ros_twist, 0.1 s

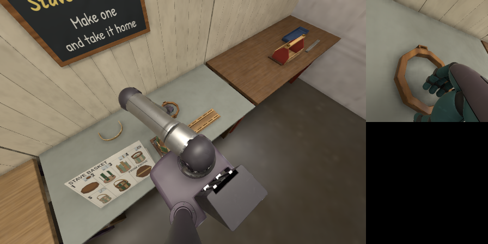R 542 -146 48, -3 -4 -100, 76 -64 0, 44, tips 15 18 124, 21 76 125, 4 77 125, -12 77 122, -27 78 109. Base. Camera -6 115 1034, 37 -29 -88, -61 -79 0

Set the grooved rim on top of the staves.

twist: {linear: {x: 0.000, y: 0.000, z: 0.000}, angular: {x: 0.00, y: 0.00, z: 0.00}}
gripper: {position: 0.044}
thumb: {thumb_x: 0.000, thumb_y: 0.000, thumb_z: 0.000}
index: {index_x: 0.000, index_y: 0.000, index_z: 0.000}
middle: {middle_x: 0.000, middle_y: 0.000, middle_z: 0.000}
ring: {ring_x: 0.000, ring_y: 0.000, ring_z: 0.000}
little: {little_x: 0.000, little_y: 0.000, little_z: 0.000}
cmd_vel: {linear: {x: 0.000, y: 0.000}, angular: {z: 0.00}}
